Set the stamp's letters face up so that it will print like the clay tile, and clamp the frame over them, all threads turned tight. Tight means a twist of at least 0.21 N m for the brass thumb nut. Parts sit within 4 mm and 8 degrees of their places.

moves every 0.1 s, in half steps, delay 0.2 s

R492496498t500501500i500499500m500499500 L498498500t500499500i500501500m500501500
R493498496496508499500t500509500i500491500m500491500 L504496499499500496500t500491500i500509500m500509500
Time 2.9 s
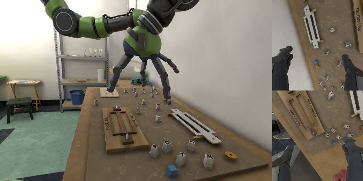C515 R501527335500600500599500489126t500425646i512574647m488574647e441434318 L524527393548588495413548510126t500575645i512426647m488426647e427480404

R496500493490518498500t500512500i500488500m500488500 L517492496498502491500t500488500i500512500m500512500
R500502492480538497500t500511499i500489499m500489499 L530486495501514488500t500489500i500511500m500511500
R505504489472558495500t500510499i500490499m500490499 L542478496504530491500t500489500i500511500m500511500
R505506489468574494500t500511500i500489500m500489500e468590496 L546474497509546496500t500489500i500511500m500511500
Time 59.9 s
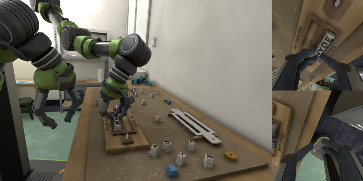C515 R449551332500600500428500431021t500481645i512518646m488518646e370541349 L483559359499595530422518440006t500513645i512487646m488493645e431494408

Lt500498500i500502500m500501500
Lt500501500i500499500m500498500
Lt500503500i500498500m500496501
Lt500504500i500496500m500495501
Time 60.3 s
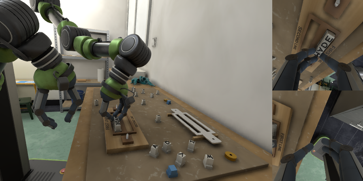C515 R449551332500600500428500431021t500481645i512518646m488518646e370541349 L483560359499595530422518440006t500513645i512486647m488493645e431494408

Lm500496500
Li500499500m500495500
Lt500501500m500495500
Lt500501500m500496501
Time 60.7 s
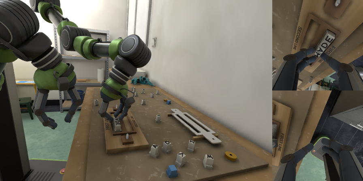C515 R449551332500600500428500431021t500481645i512518646m488518646e370541349 L483560359499595530422518440014t500516645i512483647m488488645e431494408

Lm500497501
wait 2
L498482501
L500464500498502500500t500502500i500498499m500498500
L513442491493502494500
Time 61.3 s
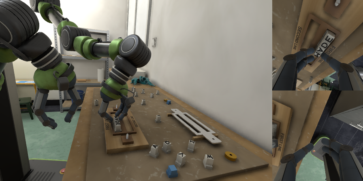C515 R449551332500600500428500431021t500481645i512518646m488518646e370541349 L483560359499595530422518440017t500517645i512483647m488484646e431494408

L533432484485508486500i500499500m500498500
L574442486480532472500
L610464497477562461500
L632482517485590455500
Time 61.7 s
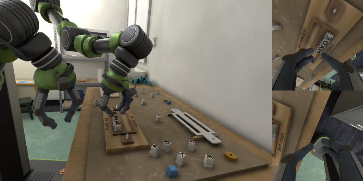C515 R449551332500600500428500431021t500481645i512518646m488518646e370541349 L486551357504597525421519441020t500519645i512482646m488482646e431494408

L636492534497610454500
L626496550511622457500
L610498563524626461500
L588500576536628470500
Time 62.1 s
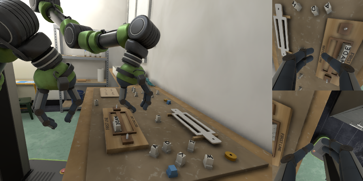C515 R449551332500600500428500431021t500481645i512518646m488518646e370541349 L509548359536593507409537484020t500519645i512482647m488482646e435491411

L569500585549626479500
L549496601556624491500
L533492615562620501500
L510494634564614516500
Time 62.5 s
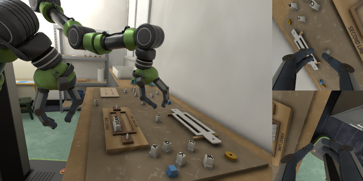C515 R449551332500600500428500431021t500481645i512518646m488518646e370541349 L524548371551586492430547554020t500519645i512482647m488482646e436494415

L492496646562608526500
L490502648552604530500
L500504640543606527500
L527504624531614516500
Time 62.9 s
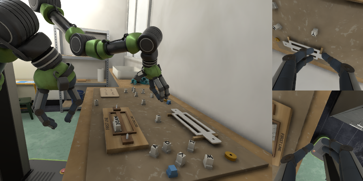C515 R449551332500600500428500431021t500481645i512518646m488518646e370541349 L526547392537592492480516597020t500519645i512482647m488482646e434504424

L552502612521624505500
L571500604515632498500
L580500600510634492500
L581502597507632489500
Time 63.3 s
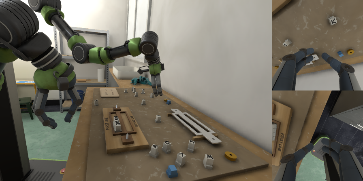C515 R449551332500600500428500431021t500481645i512518646m488518646e370541349 L531548412522597488544501590020t500519645i512482647m488482646e433511436

L579508590505624489500
L564524572501598488500
L547538551499570489500
L524544529498540493500
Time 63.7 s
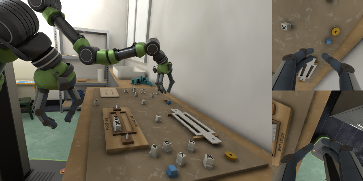C515 R449551332500600500428500431021t500481645i512518646m488518646e370541349 L544550427512597480593496537020t500519645i512482647m488482646e437510449

L509536513
L501528502
L498520500
L498514500
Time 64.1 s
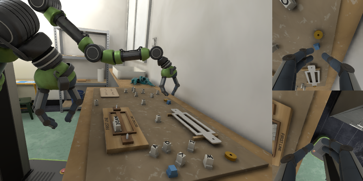C515 R449551332500600500428500431021t500481645i512518646m488518646e370541349 L549556432511597476599493514020t500519645i512482647m488482646e439508453

L498508501
hold
hold
hold
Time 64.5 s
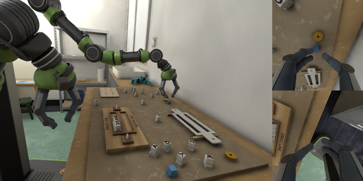C515 R449551332500600500428500431021t500481645i512518646m488518646e370541349 L549559432511596476599492514020t500519645i512482647m488482646e439508453

hold
hold
L498498500
hold
L499498498
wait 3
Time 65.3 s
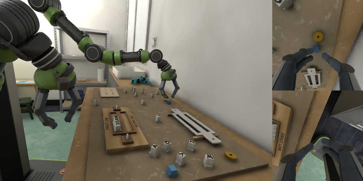C515 R449551332500600500428500431021t500481645i512518646m488518646e370541349 L549559432511596476599493514020t500519645i512482647m488482646e439508452

L496508501502502500500
L495518503502504500500
L496528501
L498532501
L498528501500502498500
